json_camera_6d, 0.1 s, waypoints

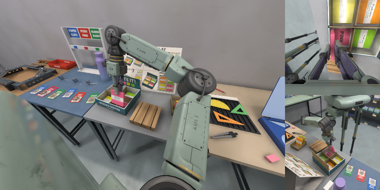R -131 -22 501, -10 89 45, 41 -38 83, 10. Base. Camera 443, 0 -77 -64
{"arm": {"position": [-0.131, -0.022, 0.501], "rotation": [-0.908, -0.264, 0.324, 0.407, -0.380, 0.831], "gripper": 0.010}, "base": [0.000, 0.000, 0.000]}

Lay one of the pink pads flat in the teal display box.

{"arm": {"position": [-0.133, 0.013, 0.524], "rotation": [-0.904, -0.273, 0.330, 0.417, -0.382, 0.825], "gripper": 0.007}, "base": [0.000, 0.000, 0.000]}
